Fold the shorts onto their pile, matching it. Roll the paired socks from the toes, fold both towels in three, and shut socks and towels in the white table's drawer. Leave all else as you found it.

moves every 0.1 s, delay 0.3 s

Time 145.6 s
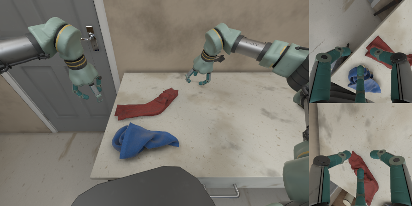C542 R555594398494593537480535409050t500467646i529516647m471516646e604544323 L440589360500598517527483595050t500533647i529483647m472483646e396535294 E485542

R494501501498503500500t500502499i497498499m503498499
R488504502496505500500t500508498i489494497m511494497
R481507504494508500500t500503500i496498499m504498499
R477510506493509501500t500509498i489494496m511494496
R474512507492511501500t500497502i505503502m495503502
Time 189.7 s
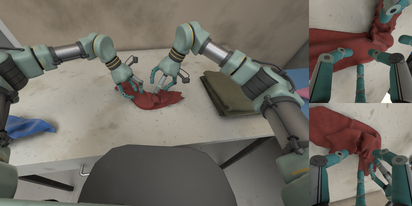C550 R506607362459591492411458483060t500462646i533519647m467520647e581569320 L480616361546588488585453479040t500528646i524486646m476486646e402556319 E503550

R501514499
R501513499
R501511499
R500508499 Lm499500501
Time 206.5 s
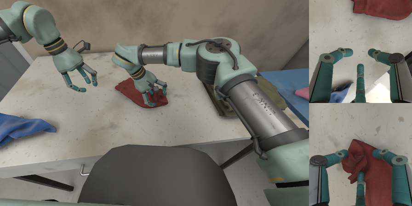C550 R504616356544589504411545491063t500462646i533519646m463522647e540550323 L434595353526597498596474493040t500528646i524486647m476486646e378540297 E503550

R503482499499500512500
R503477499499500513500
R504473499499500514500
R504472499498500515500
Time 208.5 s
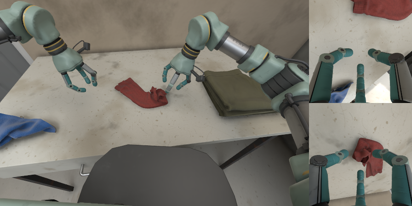C550 R521600358464593497407463490060t500462646i533519646m467519647e594565315 L434595353526597498596474493040t500528646i524486647m476486646e377540297 E503550

hold
R501499499
hold
hold
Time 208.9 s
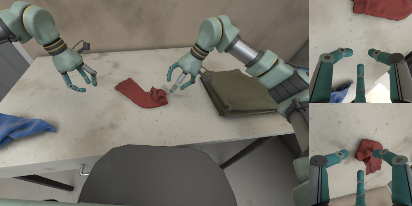C550 R524600358458591496410458491060t500462646i533519646m467519647e597567314 L434595353525597498596474493040t500528646i524486647m476486646e377540297 E503550

hold
R497499499500500498500t500495500i504502500m496502500
R492499500501501496500t500487500i512506500m489506500
R487499500501501494500t500486500i513507500m488507500
R484500501501501493500
R482501501501501492500
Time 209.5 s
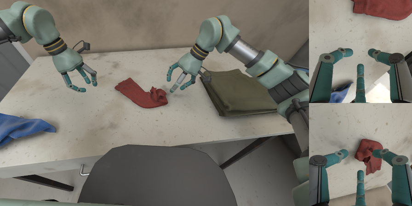C550 R523600358459591496409459491069t500456646i537521647m463521647e596566314 L434595353525597498596474493040t500528646i524486647m476486646e377540297 E503550

R480501501501501491500
R480502502501502491500
R480502502501502491500
R481503501501502492500
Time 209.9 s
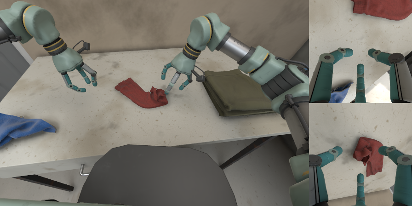C550 R518601359467594497406467492089t500447646i546526646m455526647e590564317 L434595353525597498596474493040t500528646i524486647m476486646e377540297 E503550

R482503500501501493500
R485503500501501494500
R488504500
R491506499
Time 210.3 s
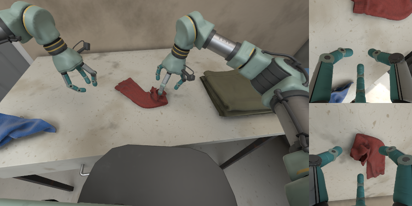C550 R512602360475597498403475493090t500447646i546526646m454526647e583561320 L434595353525597498596474493040t500528646i524486647m476486646e377540297 E503550

R494509499500500499500
R496512498
R497515498
R497518498
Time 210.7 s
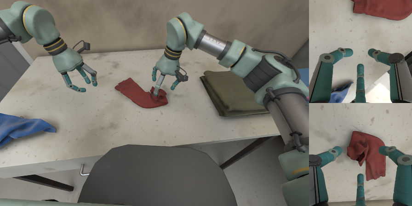C550 R509604360479598499402479493090t500447646i546526646m454526647e579560322 L434595353525597498596474493040t500528646i524486647m476486646e378540297 E503550

R497520498
R498520498
R498519499
R499516499
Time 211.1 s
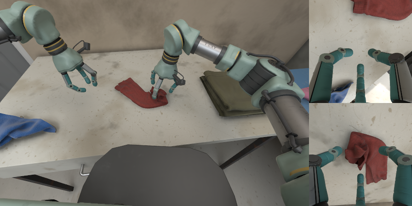C550 R508609360479598498402479493090t500447646i546526646m454526647e578563322 L434595353525597498596474493040t500528646i524486647m476486646e377540297 E503550

R500513499
hold
hold
hold
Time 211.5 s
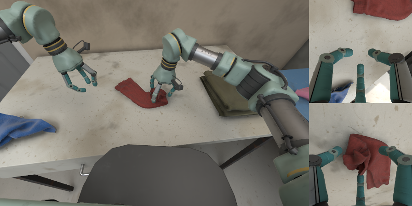C550 R507615360479598498402479493090t500447646i546526646m454526647e577567321 L434595353525597498596474493040t500528646i524486647m476486646e377540297 E503550

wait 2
R500500499501500499500t500505500i496498500m504498500
R500500499501500498500t500513500i489494500m510494500
R499501499501500497500m510494500
R499500498500500496500t500512500i490494500m510494500
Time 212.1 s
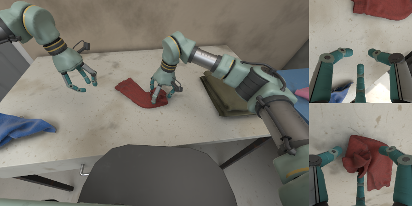C550 R507617360479598499402479493088t500448646i546526646m455526647e577568321 L434595353526597498596474493040t500528646i524486647m476486646e377540297 E503550

R499501498500500496500t500511500i490494500m510494500
R500501498500500496500t500511500i490494500m511494500
R500501499500500496500t500511500i490494500m511494500
R501500499500500496500t500503500i496498499m504497499
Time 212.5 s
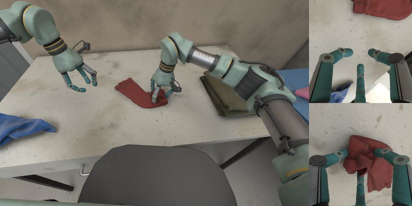C550 R506617360483599499402483493059t500464646i533519647m467519647e575567322 L434595353525597498596474493040t500528646i524486647m476486646e377540297 E503550

R500500499501500496500t500513495i483490493m517490493
R500499499501500496500t500523490i471484484m528483484
R500499499501500496500t500526487i469482480m531482480
R500499498500500496500t500517492i481489488m520488487
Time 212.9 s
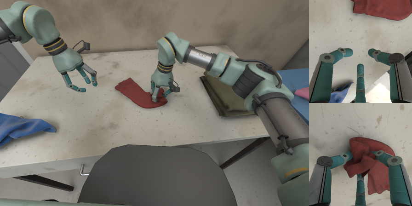C550 R506618360487599499401487493035t500474646i522513645m478513645e573566322 L434595353525597498596474493040t500528646i524486647m476486646e378540297 E503550

R500500498500500496500t500510496i489494495m511493494
R500500498500500496500t500505500i496498500m505497500
R500499499500500496500t500502501i499499501m501499501
R500498499500500496500t500501501i501500502m500499502
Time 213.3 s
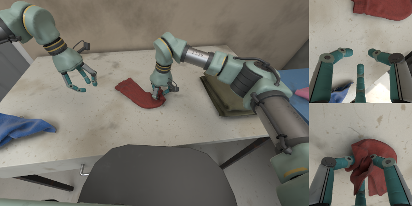C550 R506618359492600500401492493009t500485642i509506640m490506640e571565323 L434595353525597498596474493040t500528646i524486647m476486646e378540297 E503550

R500498499501500496500t500501501i502500502m499500502
R500499499501500496500t500501501i502501502m498500502
R500499499t500501500i502501501m498500501
R500499499500500497500t500501500i502501501m498500501
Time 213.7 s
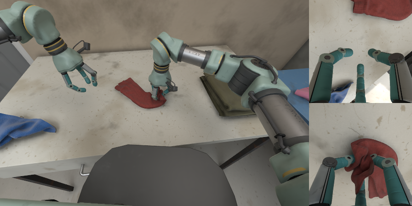C550 R506618359495600499400495493013t500484645i511507643m489508643e570563323 L434595353525597498596474493040t500528646i524486647m476486646e378540297 E503550

hold
R500499498500500498500t500500501i501501501m498500501
Ri501501501
hold
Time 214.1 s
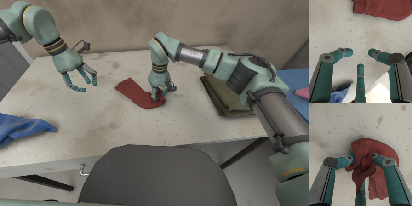C550 R506618359499600500400499493016t500483646i514508645m487508645e567562324 L434595353525597498596474493040t500528646i524486647m476486646e378540297 E503550

Ri501500501
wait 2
R501498499500500498500
R502497499501500495500
R503496499501500492500
R504495499501500489500m499500501
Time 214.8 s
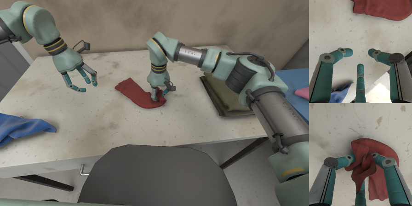C550 R506618359500600500400500493018t500482647i515509646m486508645e567561324 L434595353525597498596474493040t500528646i524486647m476486646e378540297 E503550

R505495499501500487500
R505494499501500486500
R506495499501500484500
R506495499501500483500
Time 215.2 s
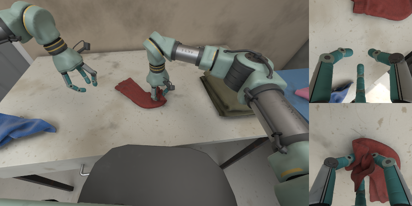C550 R507617359509600501401509493019t500482647i515509646m485509646e563557324 L434595353525597498596474493040t500528646i524486647m476486646e378540297 E503550

R506495499502500483500
R506495499502500483500
R506496499502500483500
R506497499501500483500
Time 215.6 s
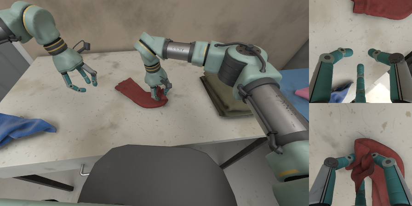C550 R509616359523597501403523493019t500482647i515509646m485509646e557553325 L434595353525597498596474493040t500528646i524486647m476486646e378540297 E503550

R507498499501500482500
R507498499501500482500
R508498499502500481500
R508498499502500480500
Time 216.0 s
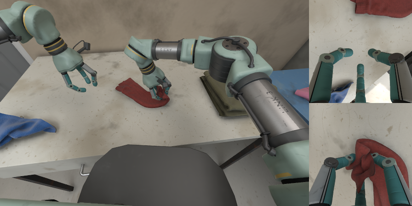C550 R511615359542591503410542494019t500482647i515509646m485509646e546548324 L434595353525597498596474493040t500528646i524486647m476486646e378540297 E503550

R508498499502500480500
R508498499502500481500
R507498499502500483500
R507498499502500484500
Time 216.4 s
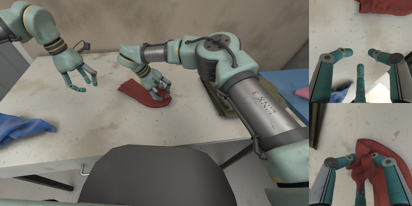C550 R513615359558582504419558494019t500482647i515509646m485509646e538547323 L434595353525597498596474493040t500528646i524486647m476486646e378540297 E503550

R506499499501500487500
R505499499501500490500
hold
hold
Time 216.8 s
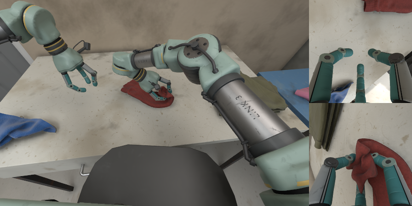C550 R516614360574567505433574496019t500482647i515509646m485509646e527548320 L434595353525597498596474493040t500528646i524486647m476486646e378540297 E503550

hold
R501499498500500499500
hold
hold
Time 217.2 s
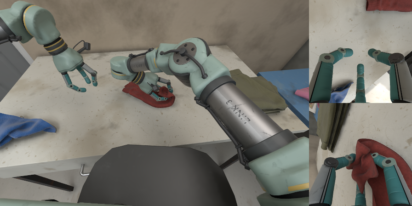C550 R517614360578562505438578496019t500482647i515509646m485509646e524549319 L434595353525597498596474493040t500528646i524486647m476486646e378540297 E503550

hold
R501499499500500503500
R500499499500500506500t500495500i505503501m495503501
R499499499499500509500t500483500i515508501m485508501
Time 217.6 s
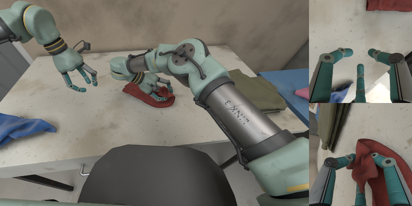C550 R517614360579562505439579496019t500482647i515509646m485509646e524549319 L434595353525597498596474493040t500528646i524486647m476486646e378540297 E503550

R497499499499500512500t500477500i520512500m480511500
R496500498499500514500t500481499i517510499m483510499
R495500498499500515500i510506499
R495500498499500516500m495503500
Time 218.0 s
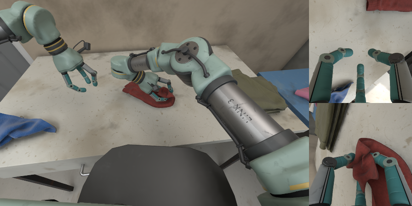C550 R517614360575566505434575495039t500472647i523514647m476514647e528548320 L434595353526597498596474493040t500528646i524486647m476486646e378540297 E503550

R495499498499500516500t500499500
R494499498499500516500
R493499498499500516500
R492499498499500516500
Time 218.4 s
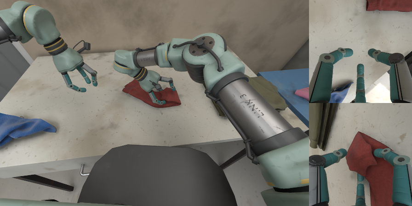C550 R514615360564577504423564495069t500457646i537521646m463521647e536547322 L434595353526597498596474493040t500528646i524486647m476486646e378540297 E503550

R491499498499500517500
R491499498499500517500
R490499498499500517500
R490499498499500516500
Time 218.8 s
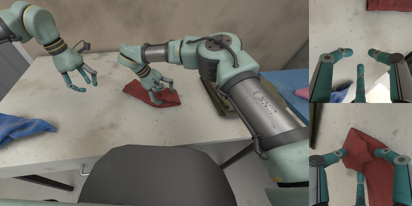C550 R511615359550587503413550494070t500457646i537522646m463522647e543548324 L434595353526597498596474493040t500528646i524486647m476486646e378540297 E503550

R488498498499500516500
R487497497499500516500
R486497497499500516500e514518502
R485497498499500516500e513517501
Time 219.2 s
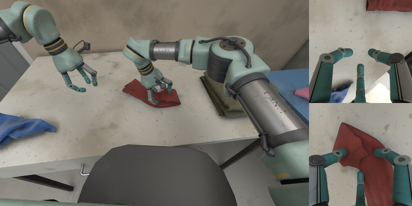C550 R508616359534594503406534494070t500457646i537522646m463522647e550550324 L434595353526597498596474493040t500528646i524486647m476486646e378540297 E503550

R485498498499500515500e511519500
R485498498499500514500e508516500
R485498497499500514500
R484497497499500513500
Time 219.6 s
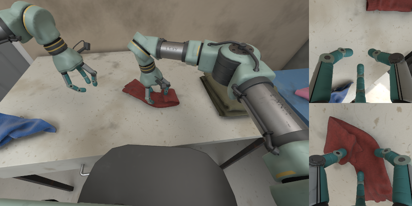C550 R503615359519598502402519493070t500457646i537522646m463522647e554554325 L434595353526597498596474493040t500528646i524486647m476486646e378540297 E503550

R482497497499500513500
R481496497499500512500
R480496497499500512500
R481496497499500512500
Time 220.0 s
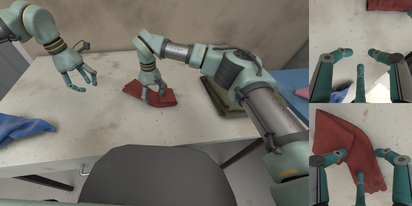C550 R497615358503600500400503493070t500457646i537522646m463522647e558559325 L434594353526597498596474493040t500528646i524486647m476486646e378540297 E503550

R483495497500500511500
R486494498500500509500
R490493498500500507500
R495490498500500505500
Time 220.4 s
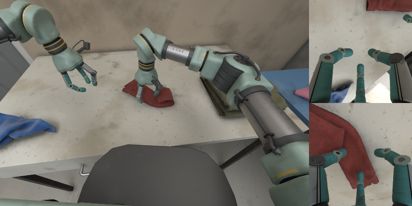C550 R490614358490600499401490493070t500457646i537522646m463522647e558563324 L434594353526597498596474493040t500528646i524486647m476486646e378540297 E503550

R498486498500500504500
R502481499500500504500
R503476499
R505474500
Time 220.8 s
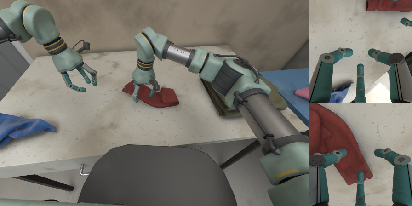C550 R487612357483599499402483493070t500457646i537522646m463522647e558564324 L434594353526597498596474493040t500528646i524486647m476486646e378540297 E503550

R505473499500500502500
R506477499
R508481499
R512488500
